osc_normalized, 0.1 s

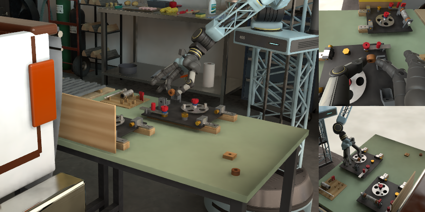R 741 90 115, 70 15 -70, 21 -98 0, 22, tips 0 -25 176, 30 96 176, 0 20 178, -30 96 176. Base. Camera 1963 1552 674, -59 -75 -32, -79 61 2

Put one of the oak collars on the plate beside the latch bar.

[0.004, -0.056, -0.018, 0.011, -0.055, 0.030, 0.90, 0.000, 0.000, 0.000, 0.000, 0.000, 0.000, 0.000, 0.000, 0.000, 0.000, 0.000, 0.000, 0.000, 0.000, 0.000]
